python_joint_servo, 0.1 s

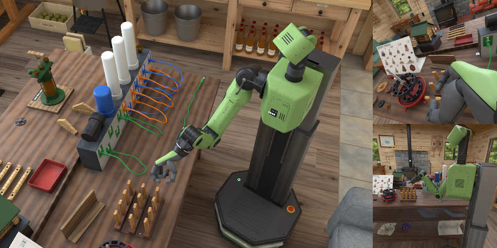R joints 26 13 120 -95 93, 605 -232 1071, 69 42 -59, 35 -90 -24, 10, tips 18 30 106, 17 65 108, 6 44 74, -10 40 66. Torso joints 726. Base. Camera 1179 285 2345, -53 -37 -76, -58 82 0
arm.servo_j([0.449, 0.229, 2.097, -1.666, 1.623])
arm.gripper.move(0.010)
arm.move_thumb(0.018, 0.030, 0.106)
arm.move_index(0.017, 0.065, 0.108)
arm.move_middle(0.006, 0.044, 0.074)
arm.move_ring(-0.010, 0.040, 0.066)
torso.move(0.726)
base.move(0.000, 0.000, 0.000)

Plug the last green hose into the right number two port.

arm.servo_j([0.448, 0.232, 2.098, -1.665, 1.625])
arm.move_thumb(0.017, 0.029, 0.107)
arm.move_index(0.017, 0.064, 0.108)
arm.move_middle(0.006, 0.044, 0.073)
base.move(0.000, 0.000, -0.125)
